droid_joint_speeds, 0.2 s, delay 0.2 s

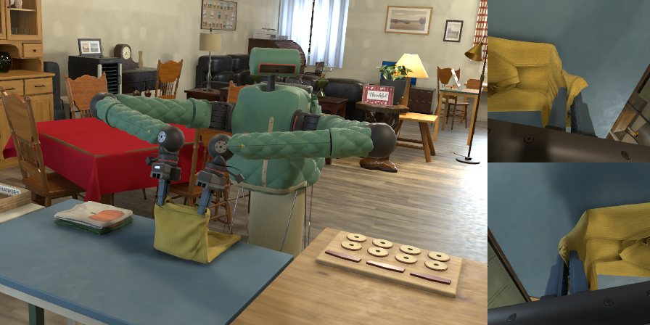R joints 99 33 -97 104 79 -75 -18, 828 -31 177, 34 9 -94, -94 0 -34, 5. L joints 102 41 -101 107 81 -71 -23, 825 121 177, 34 -9 -94, 94 0 34, 8. Torso joints 593. Base. Camera 2171 892 746, -87 -41 -25, -44 90 6

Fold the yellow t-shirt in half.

[0.00, 0.05, -0.01, 0.16, -0.12, 0.02, 0.13, 1.00, 0.01, 0.05, -0.01, 0.15, -0.11, 0.01, 0.11, 0.93, 0.000, 0.000, 0.000, 0.00]
